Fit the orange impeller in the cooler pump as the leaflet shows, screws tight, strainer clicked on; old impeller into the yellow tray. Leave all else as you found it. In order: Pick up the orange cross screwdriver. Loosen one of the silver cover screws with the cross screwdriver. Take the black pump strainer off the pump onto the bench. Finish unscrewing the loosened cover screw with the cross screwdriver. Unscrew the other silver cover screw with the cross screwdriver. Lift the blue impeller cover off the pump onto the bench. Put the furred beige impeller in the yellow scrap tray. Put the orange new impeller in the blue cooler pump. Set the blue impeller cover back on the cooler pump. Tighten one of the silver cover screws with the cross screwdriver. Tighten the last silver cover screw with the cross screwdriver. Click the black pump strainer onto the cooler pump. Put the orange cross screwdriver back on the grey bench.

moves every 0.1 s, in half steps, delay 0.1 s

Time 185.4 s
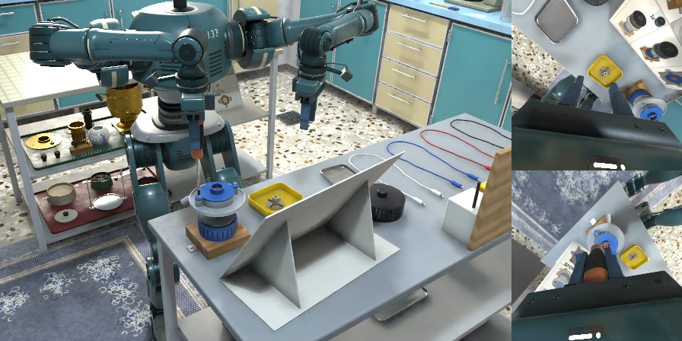C531 R468635499500600500479500598029e394584512 L537645550499600500462500408047e577593613

R501500496500380500500
R501500496500380500500
R503500497500382500500e504512496
R503500497500382500500
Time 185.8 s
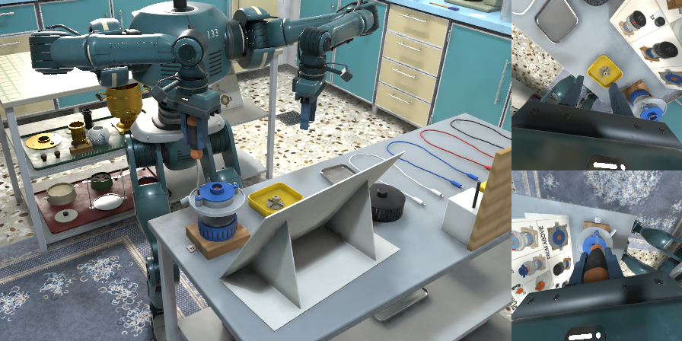C531 R469635498500600500412501547029e394587510 L537645550500600500462500408047e577593613

R504498499500380500500
R503500500500380500500
R503500500500380500500
R504500501500388500500e506508497
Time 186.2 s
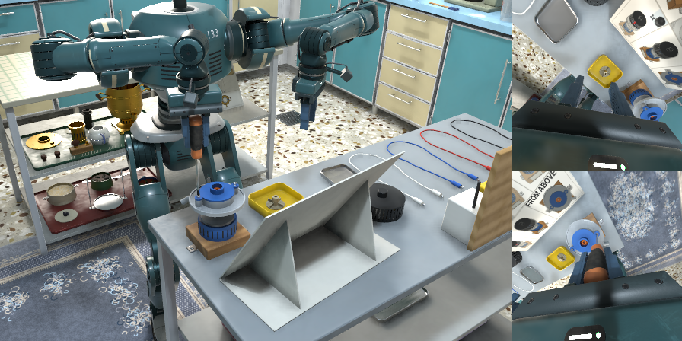C531 R469635497501600500407500463029e395590509 L537645550499600500462500408047e577593613

R503500500499428501500
R501500501499472501500
hold
hold
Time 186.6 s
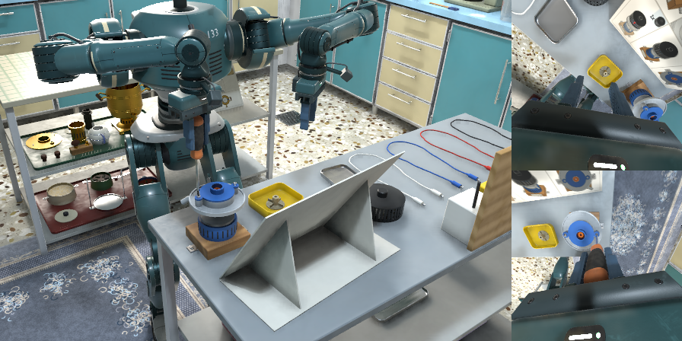C531 R470635498500600499431500428029e396592509 L537645550500600500462499408047e577593613

R500508500
R500516500500508500500
R497514500500548500500
R496512499500594500500
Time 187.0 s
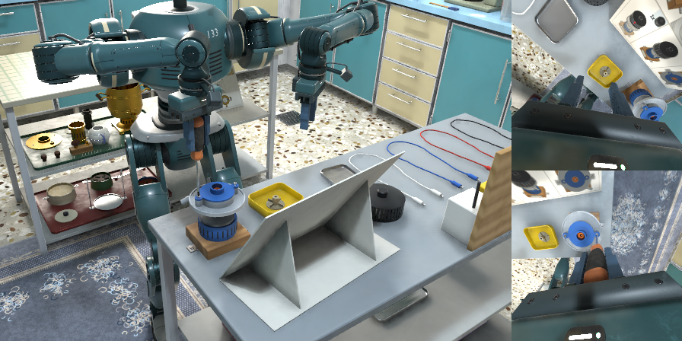C531 R470636498500600499427500432029e396592509 L537645550500600500462499408047e577593613

R496512499503618500500
R496512499503622500500e493488504
R496512501503624500500e493486504
R496512504500624500500e493488504
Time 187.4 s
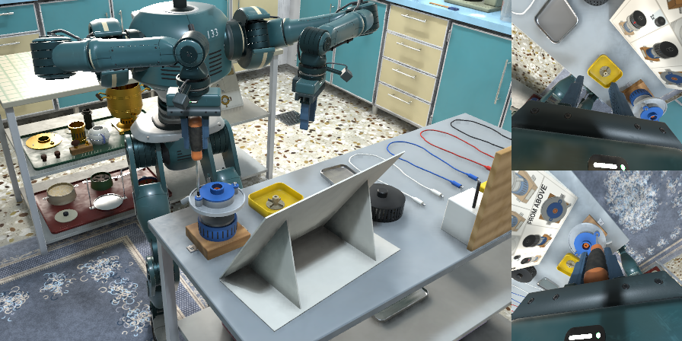C531 R469636497500600499400500508029e395590510 L537645550500600500462499408047e577593613

R496512504501622501500e496490504
R497512503503622500500e496490504
R499512504503624500500e499488504
R500512506503624500500e499486504
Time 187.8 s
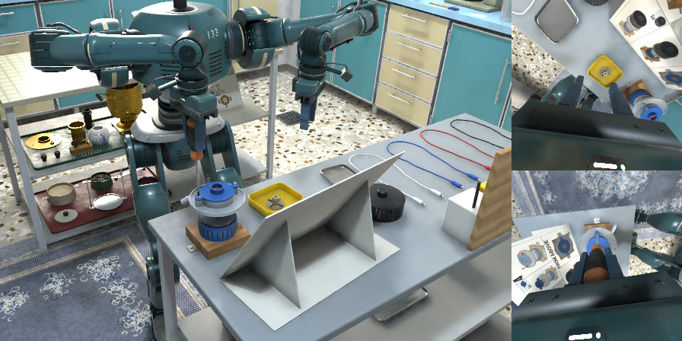C531 R468636498500600499443501582029e394587511 L537645550499600500462499408047e577593613

R500512506503624500500e500486506
R503512506503622500500e500486506
R503512506503624500500e503486506
R504512504501624499500e503486506
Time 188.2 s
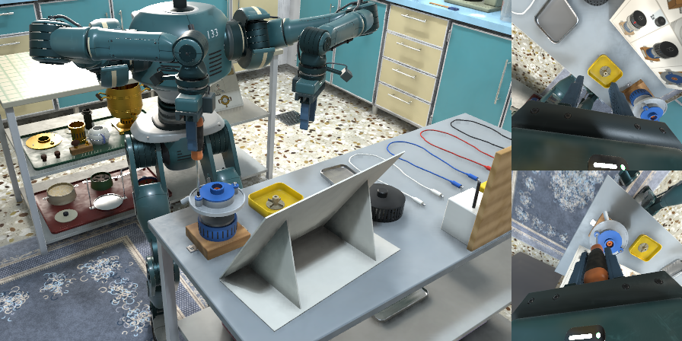C531 R469636499500600499537501593029e394582513 L537645550500600500462499408047e577592613

R504514504501624499500e503484508
R506514503503620497500
R504514501503594497500
R503512500503566497500
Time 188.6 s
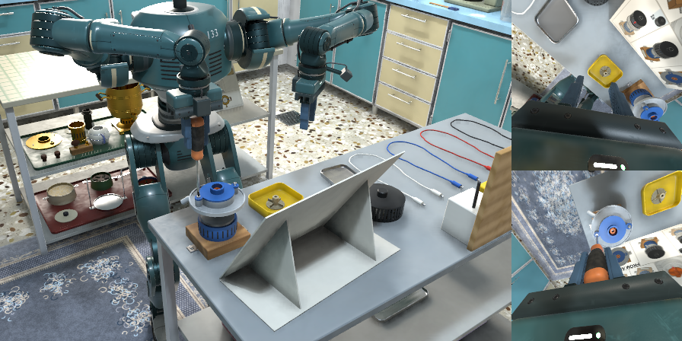C531 R469636499500600499589501545029e395578514 L537645550500600500462499408047e577593613

R503512500503550500500
R503512500503546500500
R499500499500488500500
R499500499
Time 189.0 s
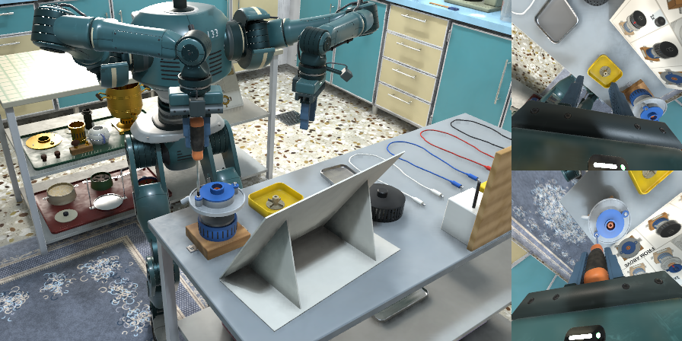C531 R469636499499600499598501518029e396577515 L537645550499600500462499408047e577593613

hold
hold
hold
R500488500
R500474500
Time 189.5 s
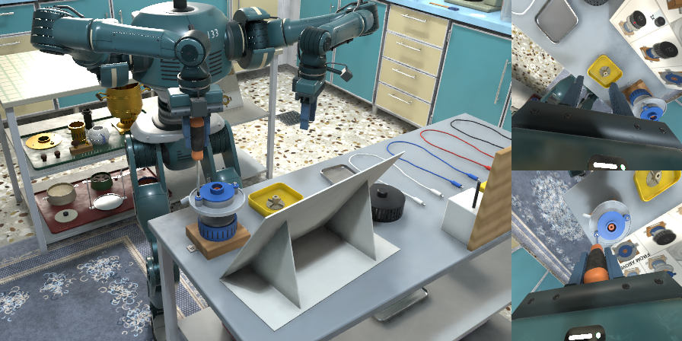C531 R469636499500600499595501530029e395577515 L537645550499600500462499408047e577593613

R503466503
R507470504500498500500
R510478504500480500500
R510486504500456500500
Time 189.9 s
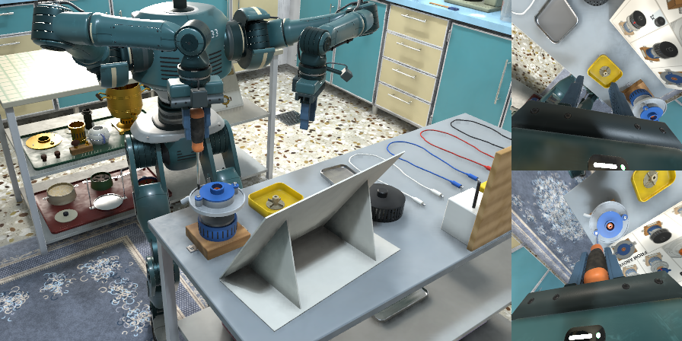C531 R470630500500600499595501530029e396576516 L537645550500600500462499408047e577593613

R510490507500430500500
R513488507500410500500e510508496
R514488509500400500500e513508496
R516490510500398500500e516508496
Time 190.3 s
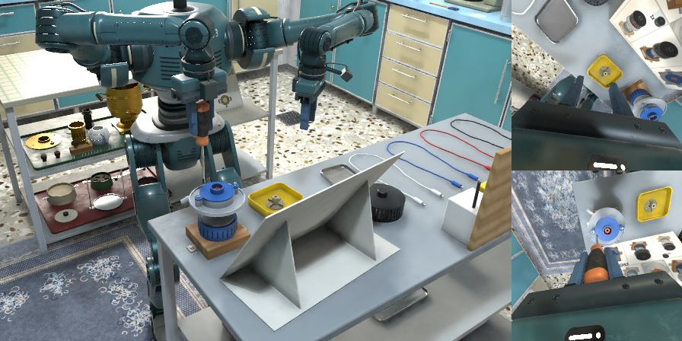C531 R472627501500600499571501570029e398577515 L537645550500600500462500408047e577593613

R518490510500398500500
R518490510501398501500
R520492511501396501500
R520494511500396500500
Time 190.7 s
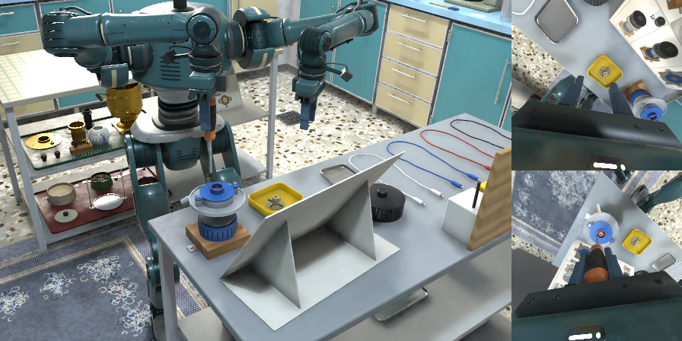C531 R476625503500600500496500600029e403580514 L537645550499600500462500408047e577593613

R520498511500398500500
R518500510500398500500e520508497
R518502510499396501500
R520502511500396500500
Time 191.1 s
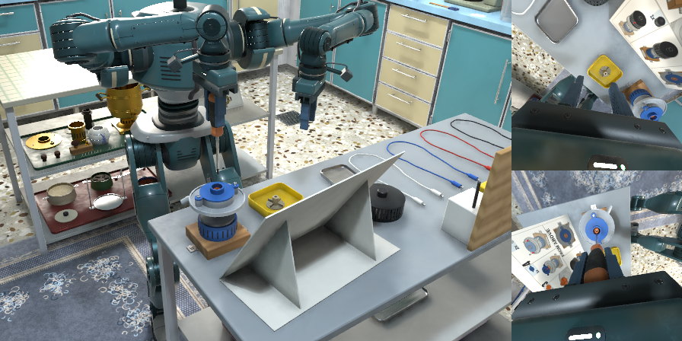C531 R480624505500600500436500577029e406582513 L537645550500600500462499408047e577593613

R520506511500398500500
R518508510500398500500
R518510510500396500500
R518510510501396501500
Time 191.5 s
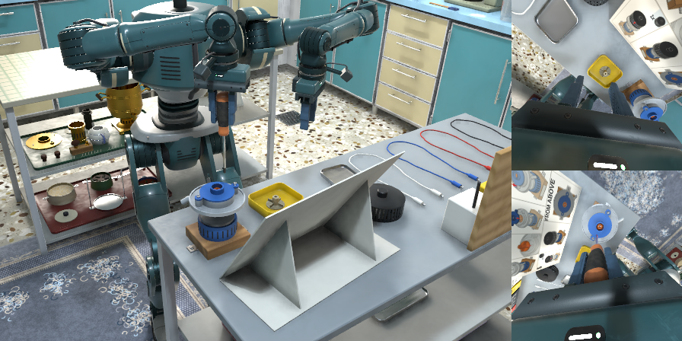C531 R484625507500600499401500512029e410586512 L537645550500600500462500408047e577593613

R516512510501396501500e517512500
R514510509500400500500
R513510507500412500500
R511512506500428500500
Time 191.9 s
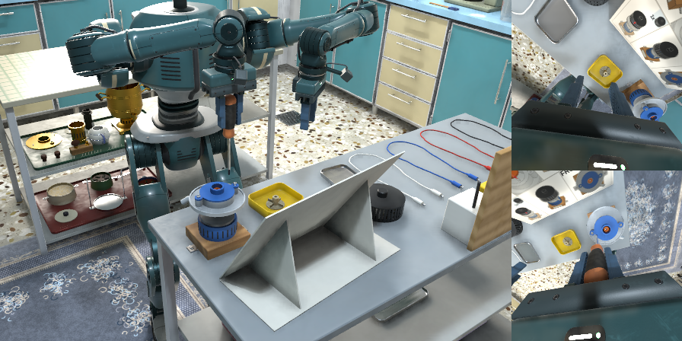C531 R487628509500600500419500441029e414589512 L537646550499600500462500408047e577593613

R510520504500458500500
R508528506500484500500
R504522504
hold
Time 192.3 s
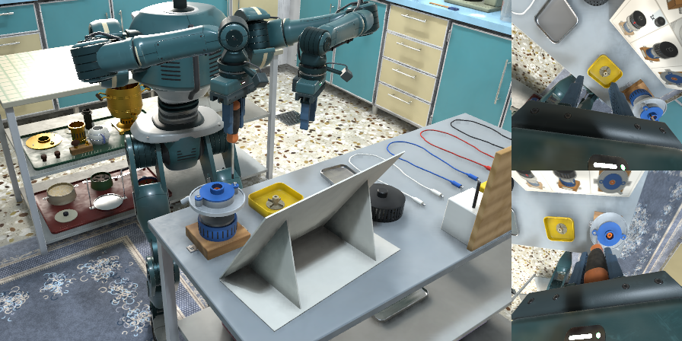C531 R490632511500600500444500417029e416592511 L537645550499600500462499408047e577593613

R500500500
hold
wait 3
R503502503
R507504504
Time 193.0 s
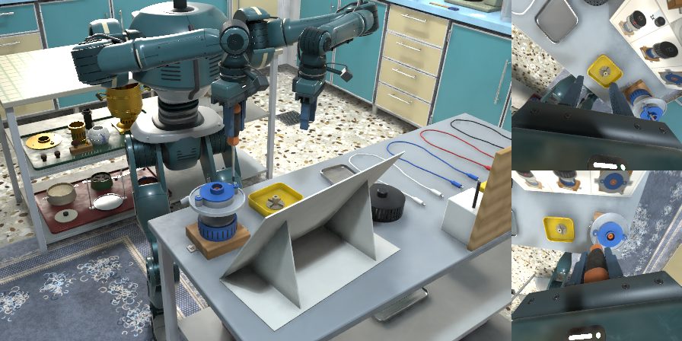C531 R490633511500600500444500417029e416592511 L537645550499600500462500408047e577593613

R506508503
R501508501
R499510501
R500510500
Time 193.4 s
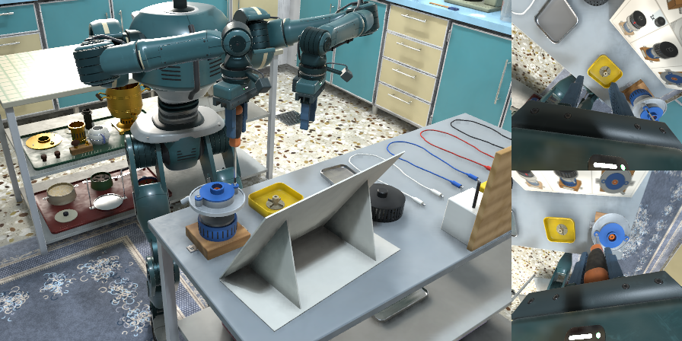C531 R491634511500600500444500417029e416593511 L537645550499600500462500408047e577593613

hold
hold
hold
hold
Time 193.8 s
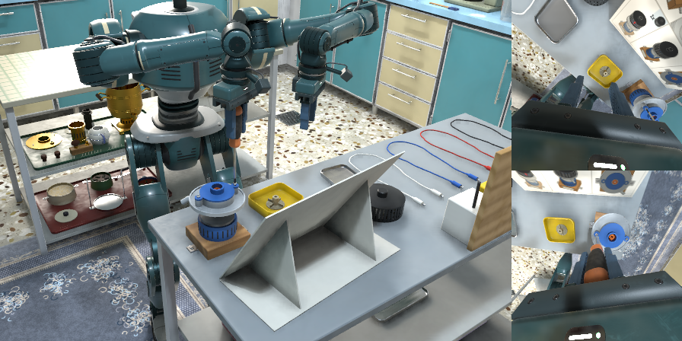C531 R491635511500600500444500417029e416593511 L537645550500600500462499408047e577593613

hold
R499508499500548500500
R497508500500596500500
R496508499500618500500
R497506500500620500500e492484503
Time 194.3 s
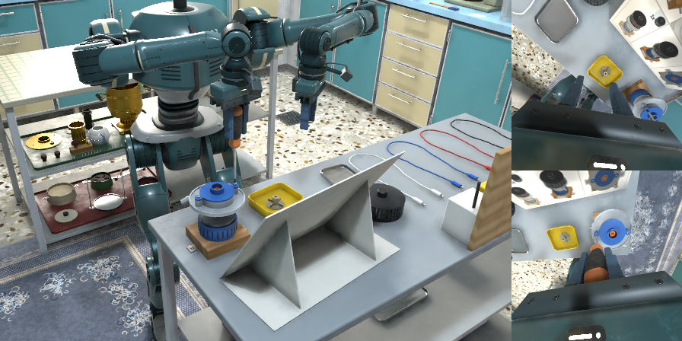C531 R490635511500600499414500449029e416592511 L537645550499600500462499408047e577593613

R496506501500620500500
R496506501500620500500
R497506503501620499500
R497506503501622499500
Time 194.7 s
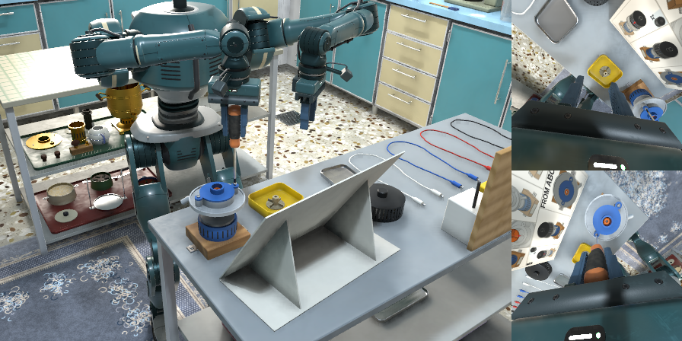C531 R490635512500600499402500522029e415589512 L537645550500600500462499408047e577593613

R499506504501622499500
R500506506501620499500e499480507
R501506504501620499500
R501506504501620499500
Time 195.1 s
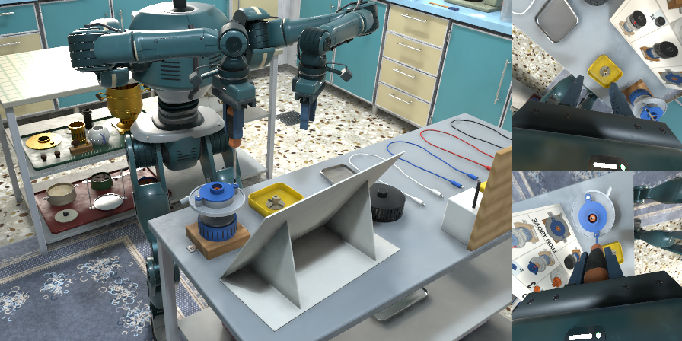C531 R489635512500600499454501589029e414586513 L537645550500600500462500408047e577593613

R504506504501620499500
R504506504501622499500
R506506503501622499500
R506506503501620499500e503476511
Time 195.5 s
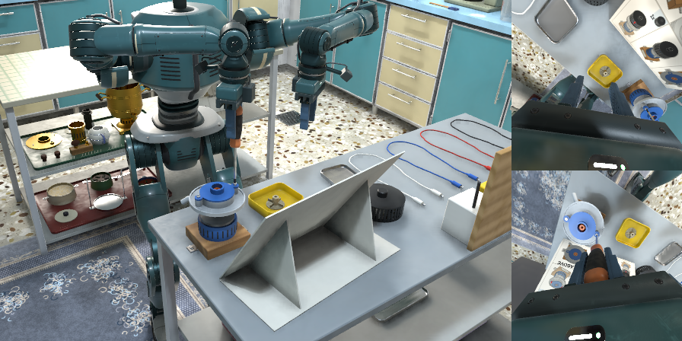C531 R489635513500600499548501588029e414581515 L537645550500600500462499408047e577593613

R506506503501620499500
R506506500501620499500
R506506500501620499500
R506506500501622499500
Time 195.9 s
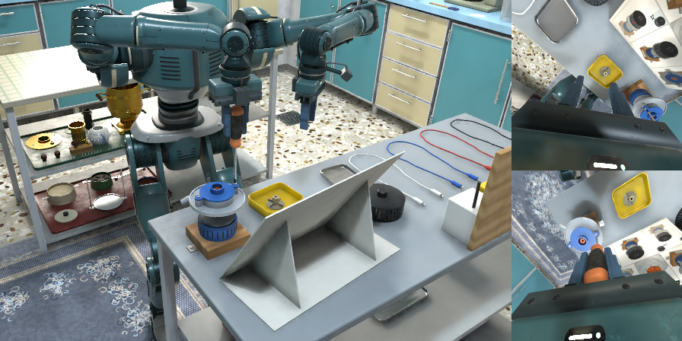C531 R490635513500600499595500531029e415577517 L537645550500600500462499408047e577593613

R504506499499622499500
R504506499501612499500e507474518
R504506499501572499500
hold
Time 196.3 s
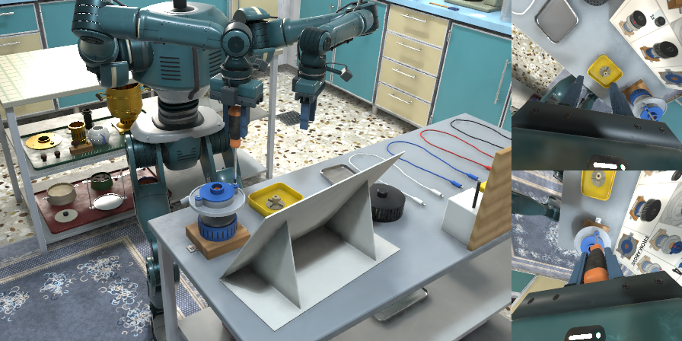C531 R491635513500600499586500449029e416572520 L537645550500600500462500408047e577593613

R503506500500506500500
hold
hold
R500498500
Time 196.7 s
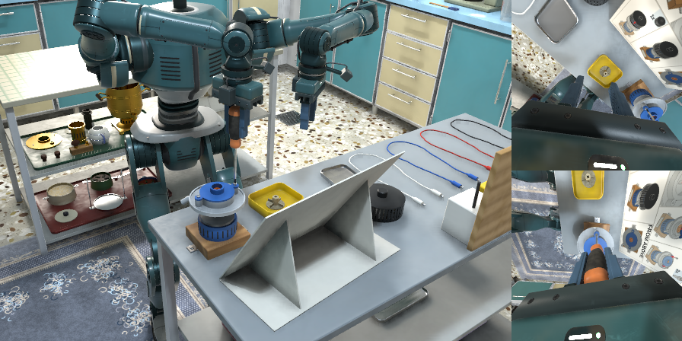C531 R491635513499600499579500438029e417571521 L537645550500600500462499408047e577593613

R500492500501492499500
R500490500501452499500
R499494501500408500500
R497500503500386500500
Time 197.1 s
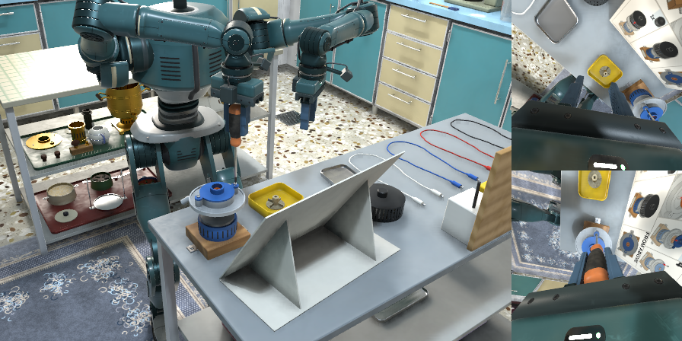C531 R491634513500600500591500458029e416571521 L537645550499600500462499408047e577593613

R497500503500382500500
R496500501500380500500
R496500501500380500500
R497500500500380500500
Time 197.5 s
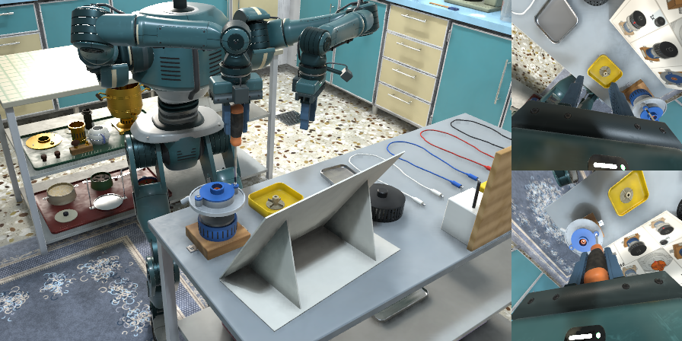C531 R490634513500600500591500542029e415577517 L537645550499600500462499408047e577593613

R496500499500380500500e496518490
R497500497500382500500
R497500497500382500500
R499500496500380500500
